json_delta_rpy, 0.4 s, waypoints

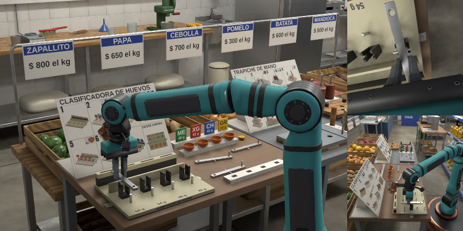R 496 409 86, 0 1 -100, -13 99 1, 15. Camera -842 872 767, 85 -42 -32, -44 -90 0

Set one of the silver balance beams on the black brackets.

{"arm": {"position": {"x": -0.2, "y": 0.3, "z": -10.9}, "grip": 0.00}}
